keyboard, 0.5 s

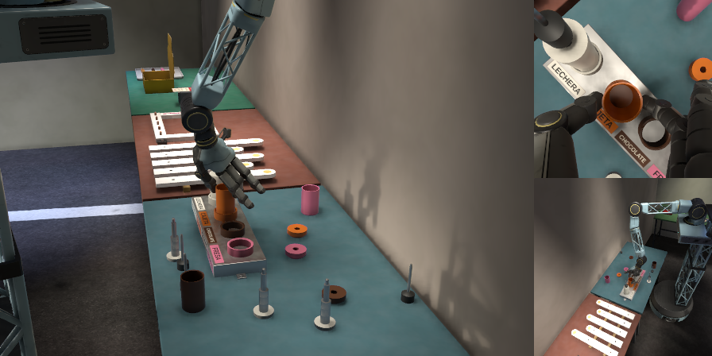R -118 670 1582, 22 92 33, 85 -2 -52, 49, tips 0 -38 176, 30 106 172, 0 34 178, -30 103 174. Camera 1576, 0 37 93, 100 -1 0

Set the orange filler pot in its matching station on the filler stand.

> f12 x15
